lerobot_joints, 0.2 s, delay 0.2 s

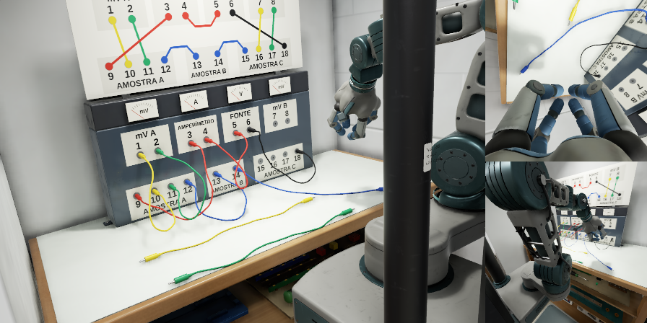R joints 93 -105 -22 129 30 38 10, 405 -232 195, 54 -28 -79, 73 -31 61, 20, tips 0 -19 157, 19 0 158, 0 19 158, -19 0 157. Torso joints 582. Base. Camera -341 549 441, 83 -49 -28, -53 -84 -10
{"j1.pos": 93.0, "j2.pos": -105.1, "j3.pos": -22.0, "j4.pos": 129.3, "j5.pos": 29.8, "j6.pos": 38.2, "j7.pos": 10.3, "grip.pos": 12, "thumb_x.pos": 0.0, "thumb_y.pos": -19.3, "thumb_z.pos": 157.4, "index_x.pos": 18.9, "index_y.pos": 0.0, "index_z.pos": 157.7, "middle_x.pos": 0.0, "middle_y.pos": 19.4, "middle_z.pos": 157.7, "ring_x.pos": -19.3, "ring_y.pos": 0.0, "ring_z.pos": 157.4, "t1.pos": 581.7, "forward.pos": 0.0, "left.pos": 0.0, "turn_left.pos": 0.0}

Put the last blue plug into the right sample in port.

{"j1.pos": 90.5, "j2.pos": -101.1, "j3.pos": -14.8, "j4.pos": 118.1, "j5.pos": 48.8, "j6.pos": 49.0, "j7.pos": 4.0, "grip.pos": 12, "thumb_x.pos": 0.0, "thumb_y.pos": -19.2, "thumb_z.pos": 157.3, "index_x.pos": 19.6, "index_y.pos": 0.0, "index_z.pos": 157.7, "middle_x.pos": 0.0, "middle_y.pos": 19.1, "middle_z.pos": 157.6, "ring_x.pos": -19.5, "ring_y.pos": 0.0, "ring_z.pos": 157.7, "t1.pos": 581.6, "forward.pos": -0.1, "left.pos": 0.0, "turn_left.pos": 0.0}
